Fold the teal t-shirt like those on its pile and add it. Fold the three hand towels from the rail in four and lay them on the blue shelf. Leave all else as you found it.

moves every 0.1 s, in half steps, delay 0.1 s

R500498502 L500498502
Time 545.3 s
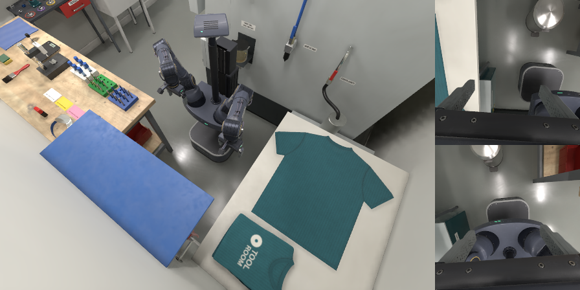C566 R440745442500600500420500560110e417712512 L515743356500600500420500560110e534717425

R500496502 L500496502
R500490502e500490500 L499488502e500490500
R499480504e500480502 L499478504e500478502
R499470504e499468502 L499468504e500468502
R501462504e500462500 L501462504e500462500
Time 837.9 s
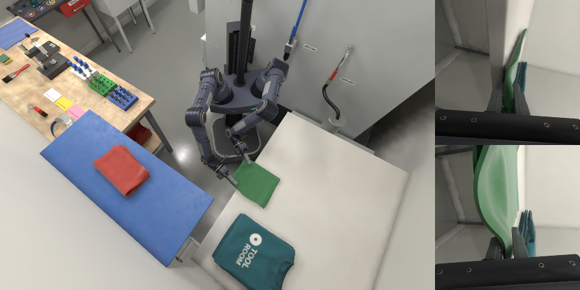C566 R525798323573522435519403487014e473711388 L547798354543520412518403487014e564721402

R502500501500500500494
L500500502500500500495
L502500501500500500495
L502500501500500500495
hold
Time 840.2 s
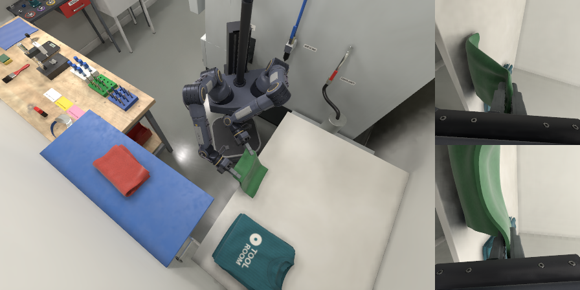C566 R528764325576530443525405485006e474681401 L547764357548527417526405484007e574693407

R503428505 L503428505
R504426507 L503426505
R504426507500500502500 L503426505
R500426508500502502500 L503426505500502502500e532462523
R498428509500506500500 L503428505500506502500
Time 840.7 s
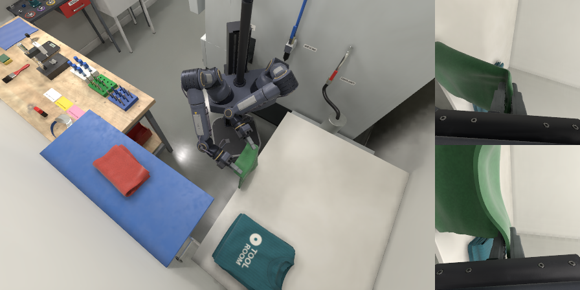C566 R528746325576531443527405484006e474669412 L547746358549528417527405484007e580681414

R492428510500510500500 L505428503500510500500
R491426512500514500500 L505428503498514500500
R487426515498516500500 L507428503498518500500
R488426517498518500500 L506428501500520500500
R486428518500522500500 L506428501500522500500
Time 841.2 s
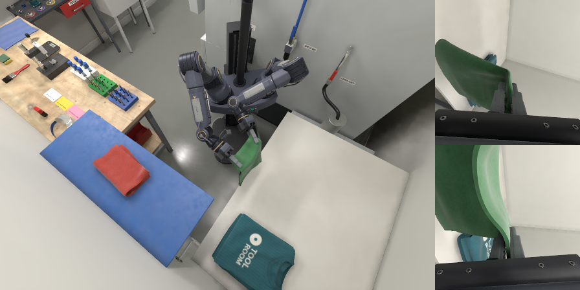C566 R526727328570531436525405482006e473659425 L548727358540528413525405482007e590670422

R484428520500524500500 L506426499500522500500
R484428520500524500500 L508426498500524500500
R486428520500522500500 L508428498500524500500
R489428521500522500500 L508428498500524500500
R490426521500524500500 L508428498500522500500
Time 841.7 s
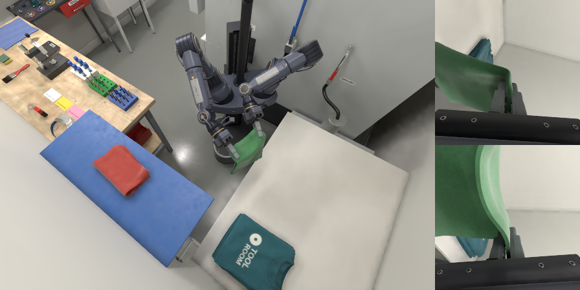C566 R521709332556531423521405477006e469652443 L549709357522528406521405477007e604661436

R491428523500524500500 L508428500498522500500
R493432524500522500500 L508430500498522500500e546486555
R494444520498518499500 L506446501498518500500
R497458515498514499500 L506462501500514500500
R499474513500510500500 L504470501500512500500
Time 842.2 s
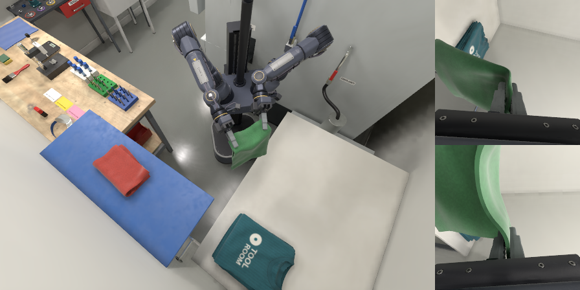C566 R519692337540530414516405475006e465651457 L551692357504527404516405474007e615656450

R499472515502510500500 L505470503498510500500
R499468515502510500500 L507470503498510499500
R499456521500514500500 L509458502498516499500
R498442527498522499500 L512444499498522499500
R499436533496526499500 L513436503498526499500
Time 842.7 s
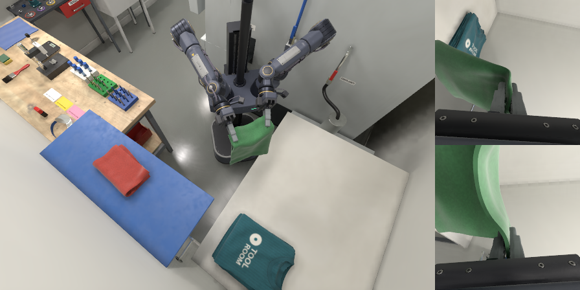C566 R519684340531530410513405473006e463651461 L552684356494526404513404473007e618654458

R501436533496526499500 L511438504498526499500
R501444531498524499500 L511442502498524499500
R502450526498520499500 L508452500498520500500
R501458522498518499500 L506460501498518500500
R503464520498516499500 L505464503496516499500
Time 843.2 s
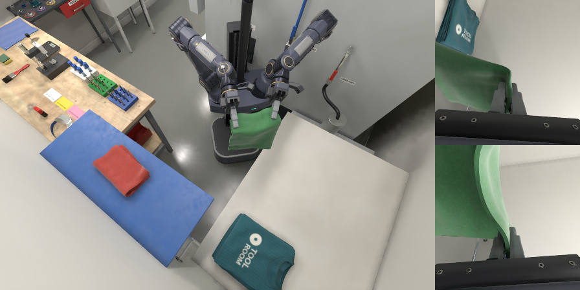C566 R519669348512527405506404474006e461651464 L555670356474525407506404473007e622653470

R502476516498510500500 L505474503496510499500
R500486510498506500500 L503484503498506500500
R499492506
L499494502
L499498502500500498500
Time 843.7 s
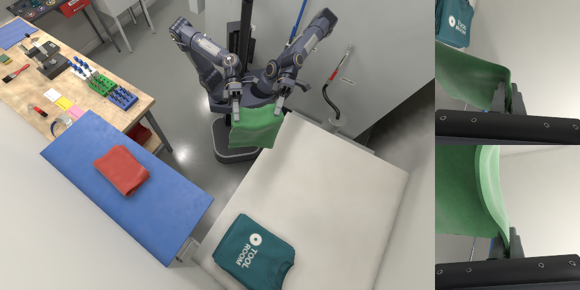C566 R519664351504526403504403475006e462651464 L556664356466523409504403474007e622653473

hold
hold
hold
hold
R497498503 L499500504
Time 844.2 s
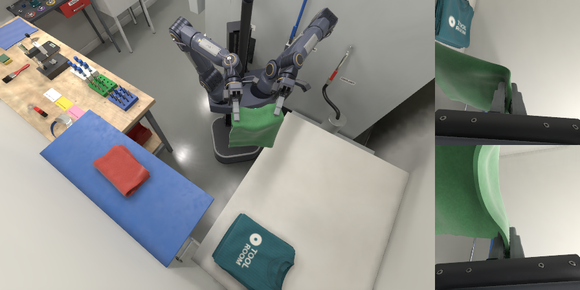C566 R519664351504526403504403475006e462651464 L556664356466523409504403475007e622653473

hold
hold
hold
hold
R501498504
